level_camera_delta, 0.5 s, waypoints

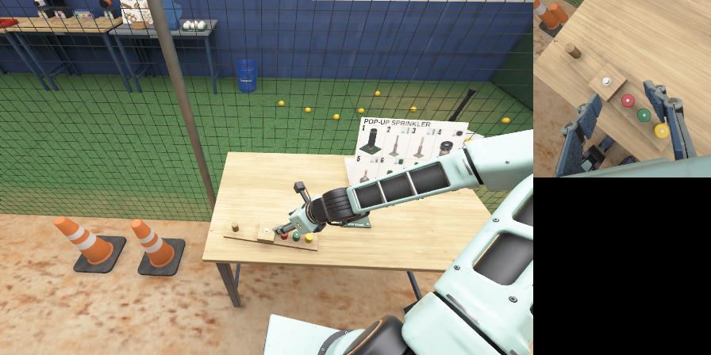R 65 659 401, -36 86 36, 69 -1 73, 72. Base. Camera 779, 0 74 68, 100 0 0

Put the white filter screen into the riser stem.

R462538489507500508500 B500500500
